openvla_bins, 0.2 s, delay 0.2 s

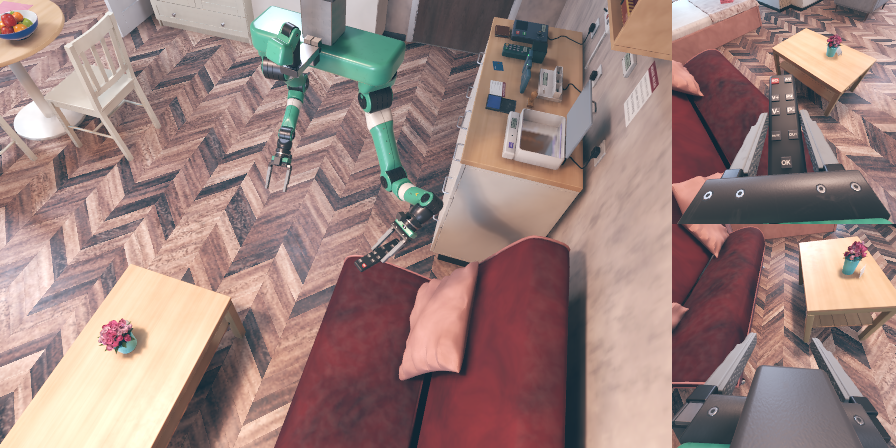R -268 -162 1861, -20 98 4, -92 -20 34, 80. L 151 102 1430, -67 70 25, -54 -69 48, 45. Base. Camera 2269, 1 -58 -82

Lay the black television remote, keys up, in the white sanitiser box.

128 128 128 128 128 128 255 128 128 128 128 128 128 113 113 141 134
